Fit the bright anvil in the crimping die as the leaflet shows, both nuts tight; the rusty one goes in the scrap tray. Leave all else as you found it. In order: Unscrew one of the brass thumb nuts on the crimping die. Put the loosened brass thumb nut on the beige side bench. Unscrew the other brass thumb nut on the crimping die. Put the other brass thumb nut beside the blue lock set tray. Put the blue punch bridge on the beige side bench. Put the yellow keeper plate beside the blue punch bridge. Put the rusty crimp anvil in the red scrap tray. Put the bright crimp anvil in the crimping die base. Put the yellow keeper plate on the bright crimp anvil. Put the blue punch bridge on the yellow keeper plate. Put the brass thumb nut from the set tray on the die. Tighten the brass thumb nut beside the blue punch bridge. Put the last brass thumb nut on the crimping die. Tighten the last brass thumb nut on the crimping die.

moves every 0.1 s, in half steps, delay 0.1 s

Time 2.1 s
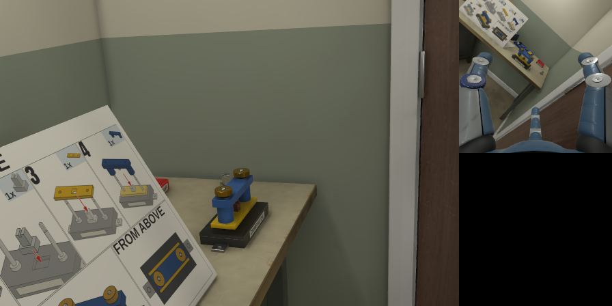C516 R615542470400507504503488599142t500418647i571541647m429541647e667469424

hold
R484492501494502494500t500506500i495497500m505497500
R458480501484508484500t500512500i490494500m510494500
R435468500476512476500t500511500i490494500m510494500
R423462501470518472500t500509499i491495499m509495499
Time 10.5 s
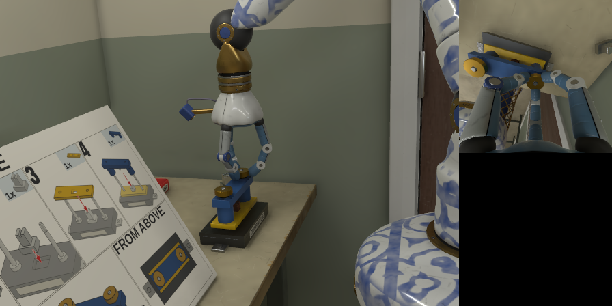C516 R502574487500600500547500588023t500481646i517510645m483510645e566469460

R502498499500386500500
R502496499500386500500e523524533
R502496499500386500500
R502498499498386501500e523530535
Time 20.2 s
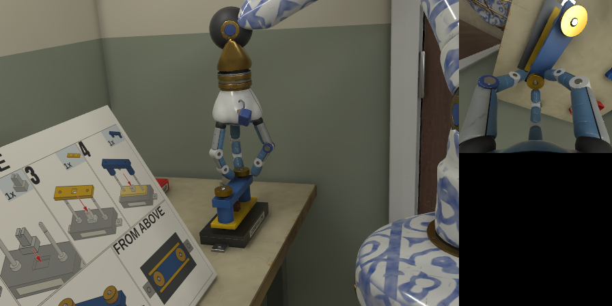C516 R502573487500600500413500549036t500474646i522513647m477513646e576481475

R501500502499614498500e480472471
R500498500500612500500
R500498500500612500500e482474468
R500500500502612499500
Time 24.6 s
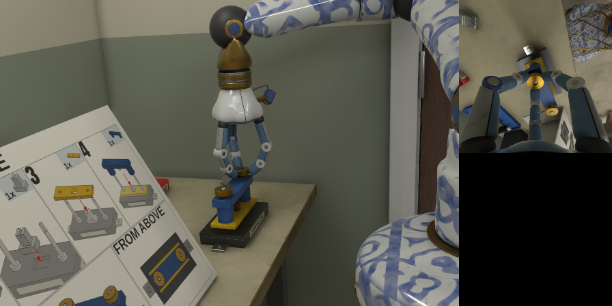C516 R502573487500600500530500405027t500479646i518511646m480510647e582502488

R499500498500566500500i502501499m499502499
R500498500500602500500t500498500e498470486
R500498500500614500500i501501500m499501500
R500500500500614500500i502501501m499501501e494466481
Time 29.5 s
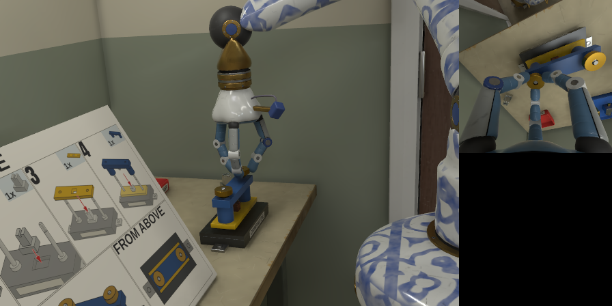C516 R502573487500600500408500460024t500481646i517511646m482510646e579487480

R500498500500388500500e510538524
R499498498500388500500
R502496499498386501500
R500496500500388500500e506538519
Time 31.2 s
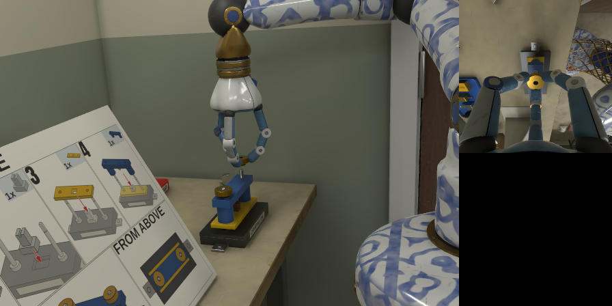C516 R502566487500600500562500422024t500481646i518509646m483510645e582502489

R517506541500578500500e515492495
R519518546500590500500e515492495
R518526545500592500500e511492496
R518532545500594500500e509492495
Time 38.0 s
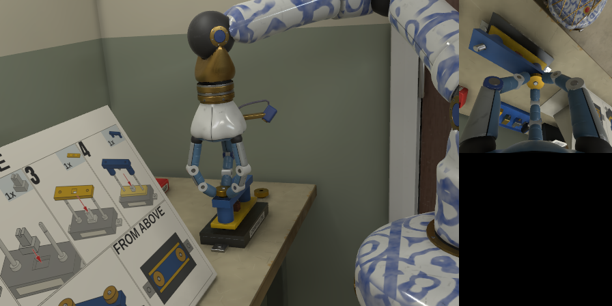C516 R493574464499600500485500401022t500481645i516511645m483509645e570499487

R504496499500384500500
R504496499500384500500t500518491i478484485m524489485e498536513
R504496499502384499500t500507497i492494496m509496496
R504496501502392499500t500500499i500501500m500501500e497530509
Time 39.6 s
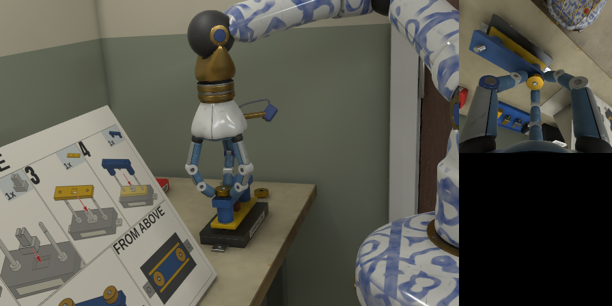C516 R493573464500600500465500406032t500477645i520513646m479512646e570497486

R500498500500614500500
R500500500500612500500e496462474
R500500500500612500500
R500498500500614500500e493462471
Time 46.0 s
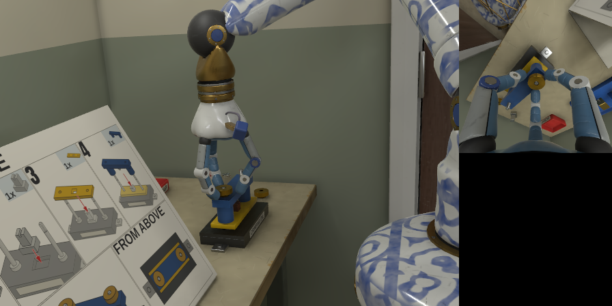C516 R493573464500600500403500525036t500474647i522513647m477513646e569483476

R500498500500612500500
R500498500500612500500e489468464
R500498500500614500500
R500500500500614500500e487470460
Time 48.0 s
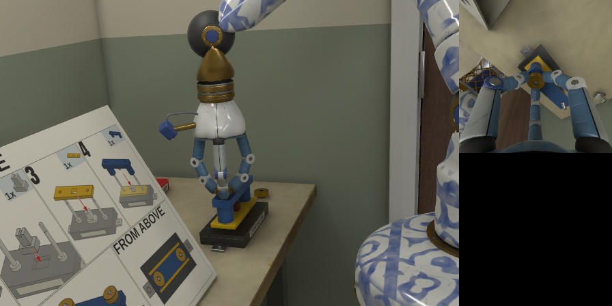C516 R493573464500600500493500600023t500481646i518511646m484509645e565472463

R502498499498384501500e516536543
R502498499498386501500
R502498499500384500500e513542540
R502496499500386500500t500515493i481485488
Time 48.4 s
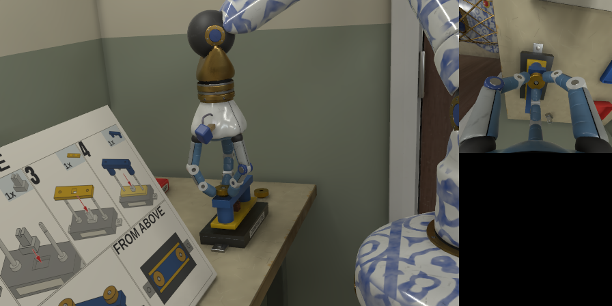C516 R493573464500600500421500562023t500481646i518511646m484510645e568479472

R502496499500386500500e509542535
R503498497500386500500
R503498497500386500500e506542532
R503498497500386500500
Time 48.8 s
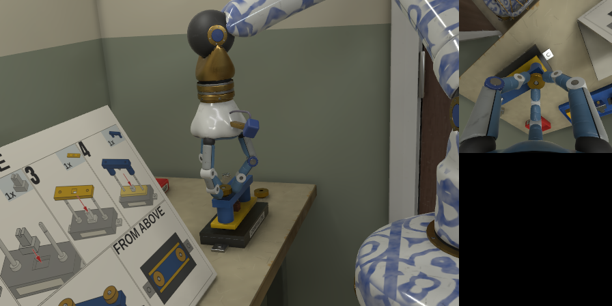C516 R493573464500600500401500483023t500481646i517511646m483510645e570488479

R504496499500386500500e502542527
R504496499500384500500i483485488m520490489
R504498499500386500500e500540521
R504496499500384500500
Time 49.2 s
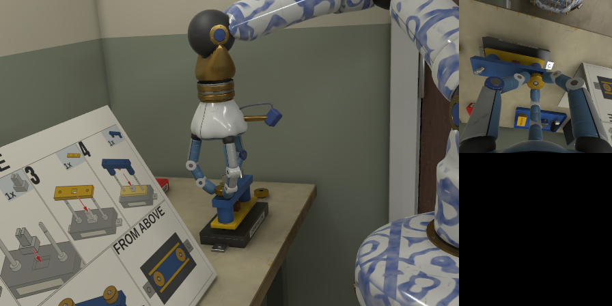C516 R493573464499600500446500416023t500481646i516511646m482510645e571496485

R504496499500386500500e499538517
R504496499500386500500i484484489m521492489
R504496499500386500500e496536514
R504496499502384499500t500512494i488489492m516494492
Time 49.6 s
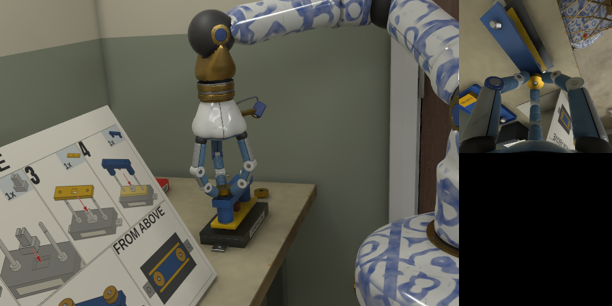C516 R493573464499600500526500403023t500481646i516511645m482509645e570504489

R504496499500384500500t500505498i495497498m505498498e495536512
R504496499500392500500t500500499i500501500m499500500
R503498501500430500500t500500499i501502500m499501500
R502498499500478500500t500500499i502501500m499502500
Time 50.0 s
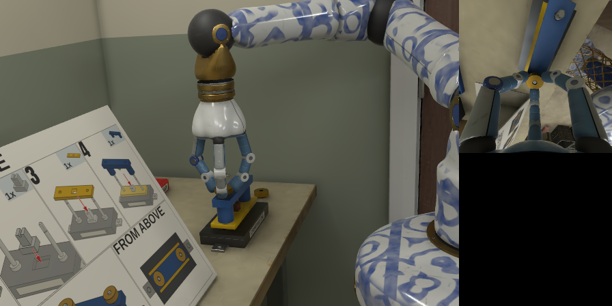C516 R493573464500600500588500453026t500478647i517511646m481508645e570511491

R502498499500538500500t500499500i502501500m499502500e501492497
R500498500500586500500t500498500i503502500m497502500
R499500498500610500500e501470489
R500500500501614497500m499500500
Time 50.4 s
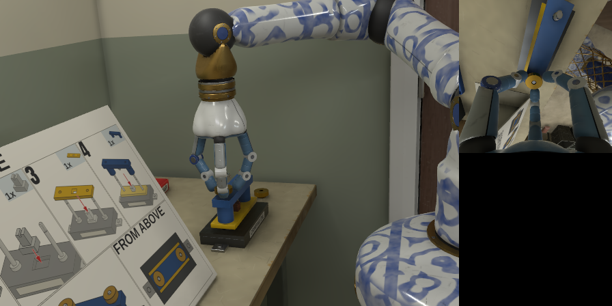C516 R494573464499600500578500437031t500476647i519512646m479511646e570509491

R500500500499614498500t500499500i502500500m500501500e500468487
R500498500500614500500t500499500m500501501
R502500499500614500500i502500501m500502501e502466485
R500498500500612500500
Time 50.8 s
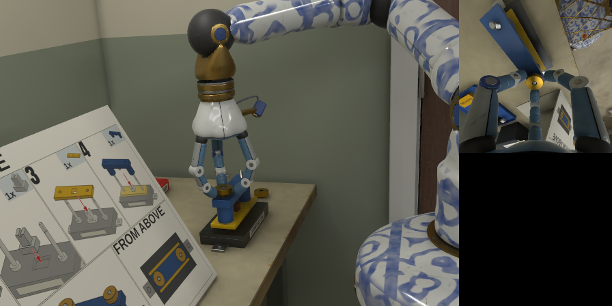C516 R493573464500600500505500400034t500474647i521513646m478512646e570502488

R500498500500612500500m500501500e498466482
R500500500500614500500
R500500500500614500500e497462478
R500498500500612500500
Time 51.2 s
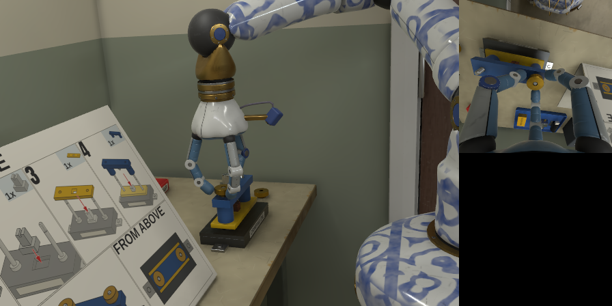C516 R494573464500600500430500429036t500474647i523513647m478513646e570494484

R500500500500612500500e496462474
R500500500500614500500
R500498500500614500500e494464468
R500498500500614500500
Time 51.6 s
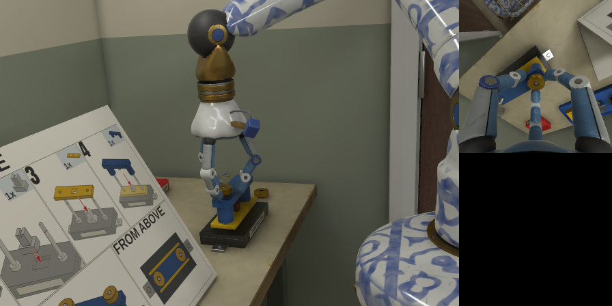C516 R494573464500600500400500504036t500474647i523513647m478513646e569485478

R500500500500612500500e492464467
R500498500500612500500
R500498500500614500500e489466464
R500500500500612500500
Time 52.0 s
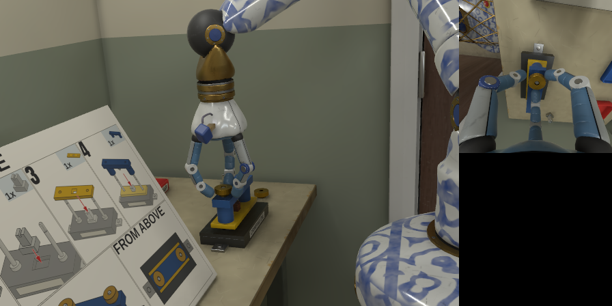C516 R494573464500600500436500577036t500474647i523513647m478513646e567477470

R500500500500614500500e488470462
R500498500500614500500t500503500i497498500m502499500
R500498500500612500500t500505500i495497500m504498500e487474460
R500500500500604500500t500505500
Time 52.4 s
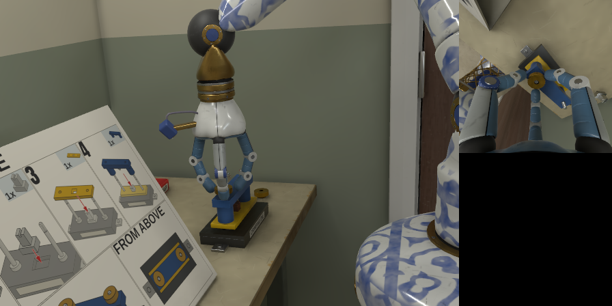C516 R494573464500600500515500599035t500475647i522513647m478513646e564471462

R501500502500568500500t500504500i496498500m504497500
R502498499500528500500t500503499i495498498m503498499
Rt500509496i487494494m510494495
Rt500510495i486493493m510494494
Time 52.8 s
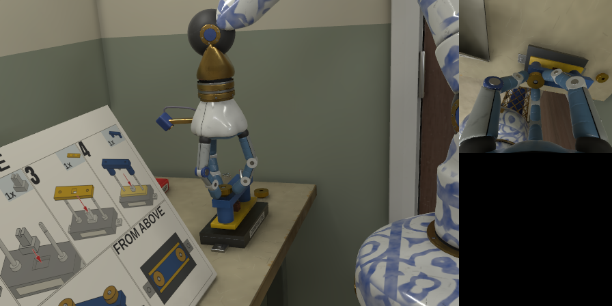C516 R493573464500600500561501579027t500479647i520510647m482510646e562467456

Rt500511495i484493492m511494494
Rt500512495i482491491m512493494
R501498502500492500500t500514493i479490489m515491492
R500498500500454500500t500516492i478489487m517490490e507510521
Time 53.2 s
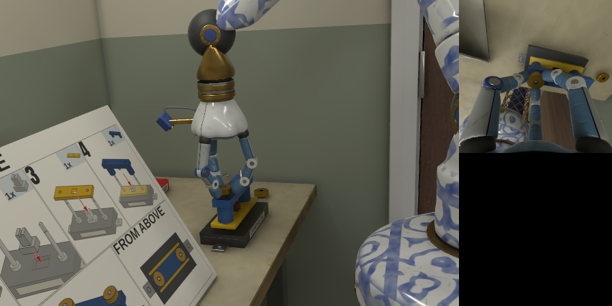C516 R493573464500600500562501579024t500480646i519510647m484510645e562467456

R502498499500412500500
R502498499500392500500i480487487e516524539
R502498499500388500500m518492490
R502498499500388500500e517532541
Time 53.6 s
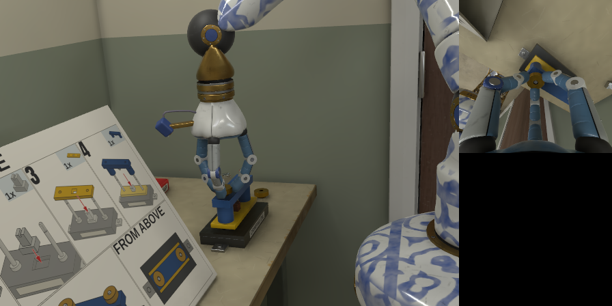C516 R493573464500600500514500599023t500481646i517511646m483509645e564471462

R502498499500388500500
R502498499498386501500e515536541
R502498499498386501500
R502498499500386500500e511538541
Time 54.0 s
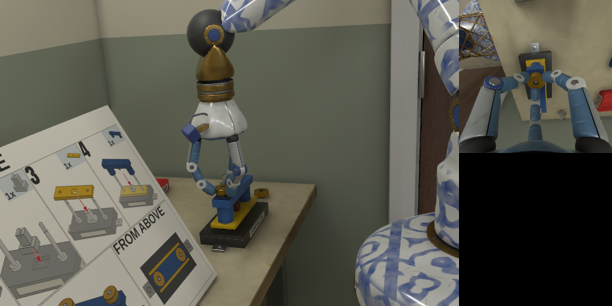C516 R493573464500600500437500578023t500481645i518511646m484509645e567478470

R503498497500386500500
R503498497500386500500t500514493i480485487e509542535
R502498499500388500500
R502498499500386500500e505542530
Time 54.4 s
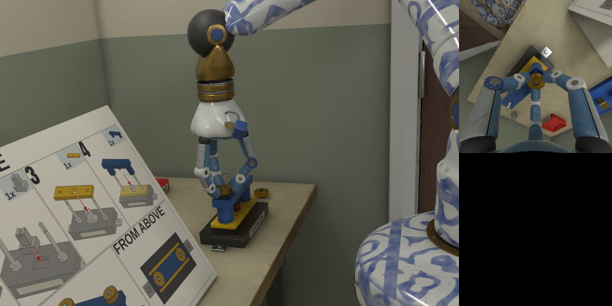C516 R493573464500600500400500506023t500482645i517512646m483510645e569486478

R501498497500386500500
R503496497499388498500m520491489e502542527
R503496497499388498500
R504498499500386500500i482484488
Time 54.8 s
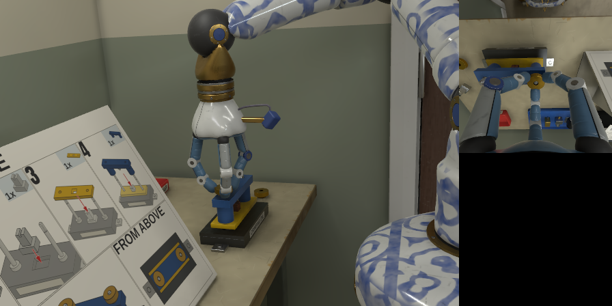C516 R493573464500600500428500430023t500481645i516511646m482510645e570494484

R504496499500386500500e502538518
R504496499500386500500
R504496499500386500500i483485488m522493489e499538517
R504496499500388500500
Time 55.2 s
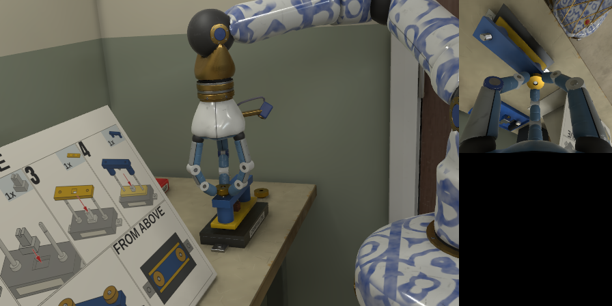C516 R493573464499600500503500400023t500481646i516511646m482509645e570503488

R504498499500388500500e495534512
R504496499500386500500
R504496499500386500500e495534510
R504496501502386499500
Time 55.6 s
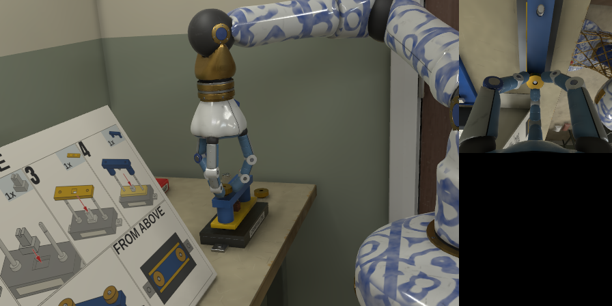C516 R493573464499600500576500434023t500480646i517509646m483509645e570510491

R503498501502396499500t500516492m519493490
R502496499500434500500e497514503
R502492499500476500500
hold
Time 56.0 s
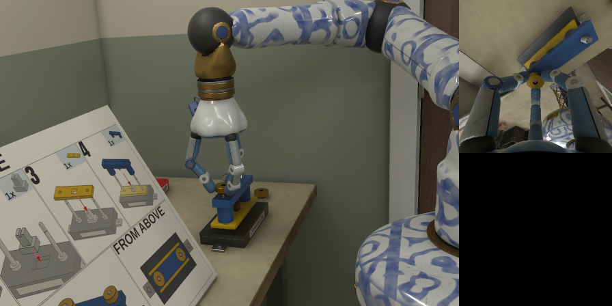C516 R493572464499600500600501498023t500480646i518508646m484510645e569515492

Ri480489488m517492490
hold
hold
R498472501500504500500
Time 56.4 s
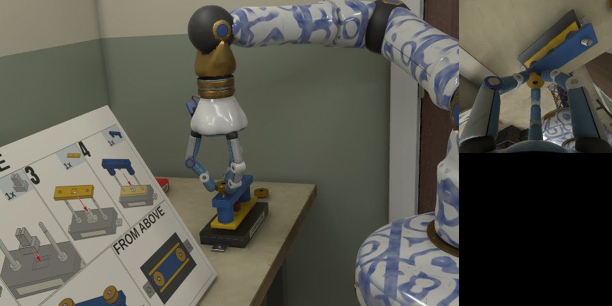C516 R493572464499600500600501500023t500480646i518509646m484509645e569515492

R490452501500514500500
R462466499500542500500t500514494i483490490m514494493e464476486
R431498501499574498500t500511495i485492492m511495495e436486482
R414520500499590498500i484491492m511494495e424492478
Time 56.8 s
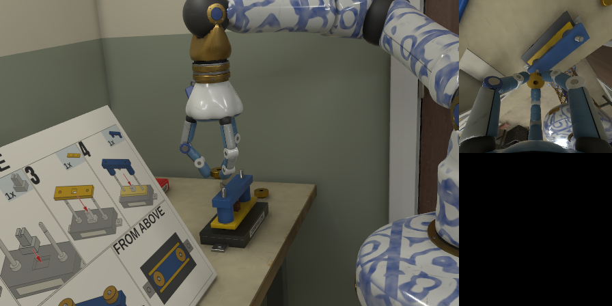C516 R490565464499600500599501486023t500480646i518509646m484510645e566511490

R414528500500592500500t500513494i482489490m514492493e425496475
R416534501503592501500t500515493i480488488m516491491e429504474
R420542500503592501500i479487488m518491490e431510474
R427552500503594501500e438516476
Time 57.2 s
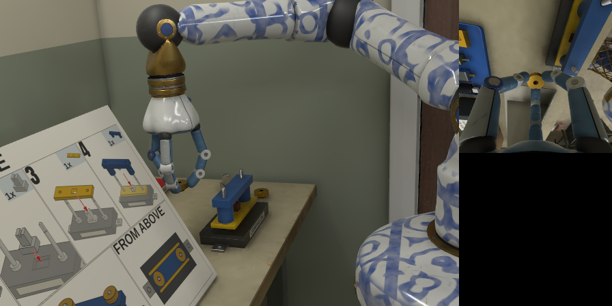C516 R472571465501600499569499428024t500480645i518510646m484510645e550510485

R433560500501594502500t500515493e445522478
R450568501501590502500e455528483
R466572500503584501500t500512495i484490492m513493494e469530489
R483560499503556501500t500504499i494497498m505498498
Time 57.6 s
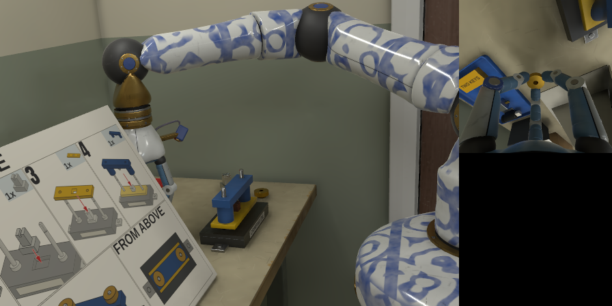C516 R459584465501600499509499400023t500480645i518510646m484510645e537515480

R494544500501524502500t500499500i501500500m499500500
R500522500t500499500i501500500m499501500
R500508500501502502500t500498499i501500499m499501499
R500500500t500498499i501501499m498501499
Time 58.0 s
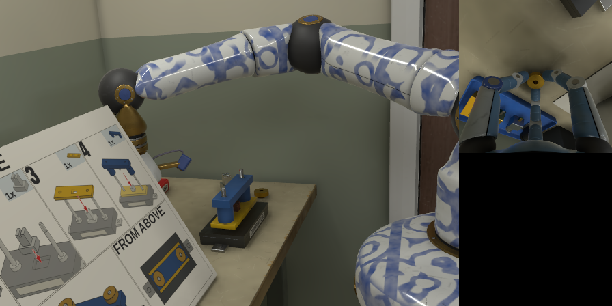C516 R456594465501600500483500401027t500478646i520511647m482510646e535519480

Rt500495500i505503499m495503500
Rt500494500i505503500m495503501
Rt500496501m495502502
Rt500498501
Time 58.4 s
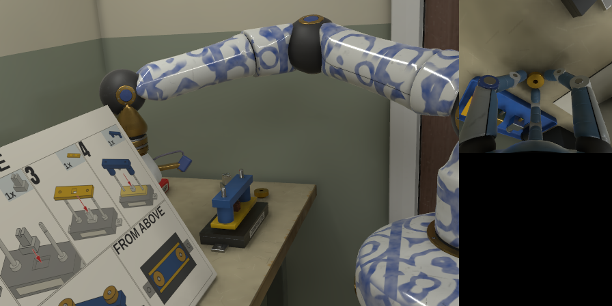C516 R456594465500600500483500401036t500474646i523513646m478513645e535519480

Rm498501501e496468489
R502500499e490436474
Re489422464
Re484428457
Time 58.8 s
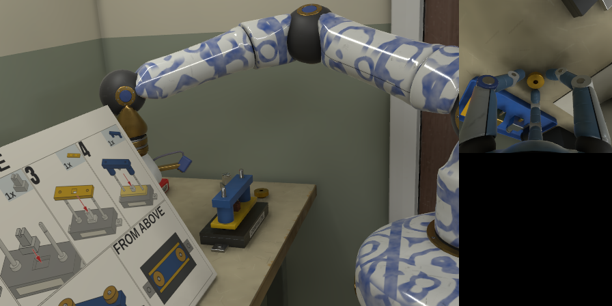C516 R456594465500600500483500401041t500472647i525514646m475514647e534512477

Re483434453
R500498500500502500500e482442449
Re481450447
R500500500e479456446
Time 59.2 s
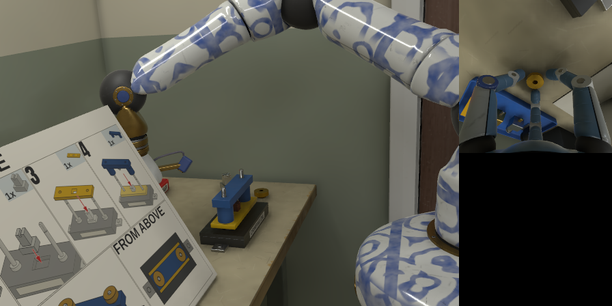C516 R456594465500600501483501401041t500472647i525514646m475514647e531498467

R501498502e483466453
Re490482474
hold
R500500500
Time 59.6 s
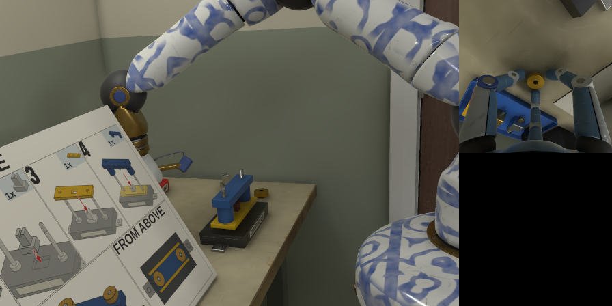C516 R456593465500600501483501401041t500472647i525514646m475514647e528491459

hold
R500498500t500499500i501501501m499501500
R503476501500504500500t500493500i506504501m494503500
R507446502500512500500m494503500
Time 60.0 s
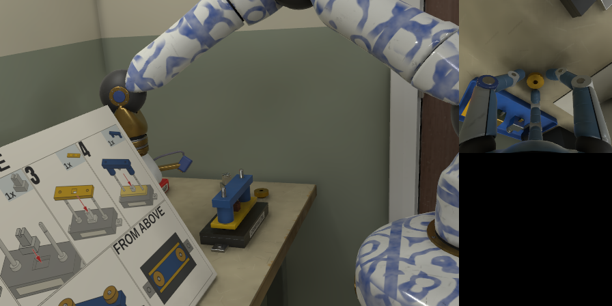C516 R456593465500600501483501401041t500471647i525514646m475514647e527491459

R521428506500538500500i504503500
R535424510498570501500
R542428512498590501500
R548434514499594498500
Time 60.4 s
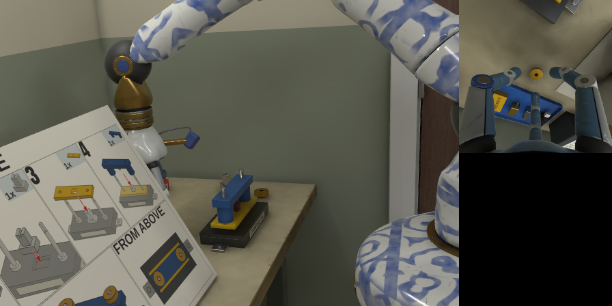C516 R461580466499600500456500410054t500465647i530518647m469517647e534482455

R555438516499596498500
R560442519497596499500
R563448520497596499500
R565452519499596498500
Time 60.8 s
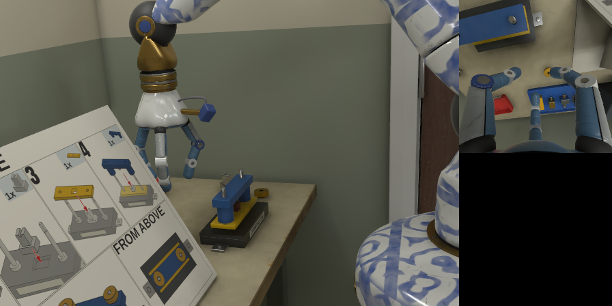C516 R472567469499600500409499459055t500465647i530518647m469517647e543470448

R572458521499590498500
R579466523499582498500
R572504521497556499500
R560550517
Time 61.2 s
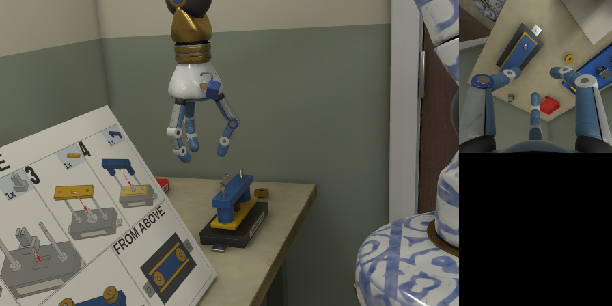C516 R487558474499600501403499524055t500465647i530518647m469517647e554461439

R538580513499504498500
R516584505t500501500i499499500m501500500
R504570501t500507500i494496500m506497500
R500546500t500512500i489494500m511494500
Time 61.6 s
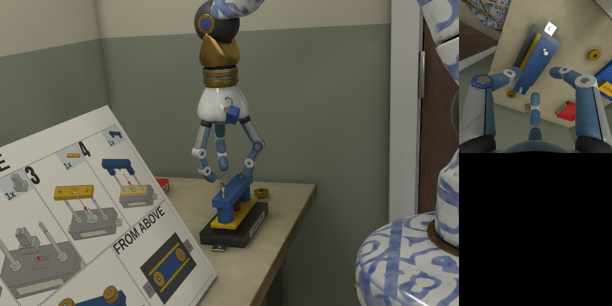C516 R496572476500600500406500534055t500465647i530518647m469517647e554463442

R500524500t500512500i489494500m511494500
Rt500502499i498498499m503498499
R500504500t500507497i496494497m504495497
Rt500512495i491490494m509491494
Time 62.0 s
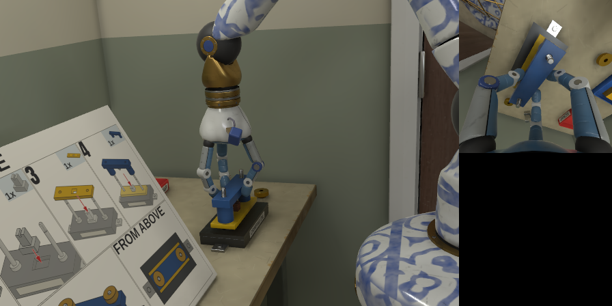C516 R496578476500600500406500533039t500471648i522515648m478515647e551465444

Rt500515494i488489493m512490493
Rm510490494
Rt500514495i492489495m507490496
Ri494489496m505490497
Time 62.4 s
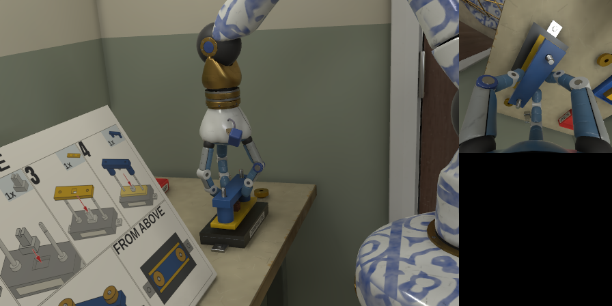C516 R496579476500600500406500533034t500471647i518514645m482513644e551465445

R500492500
R500468500
R500442500i495488496m505489496
R500428500
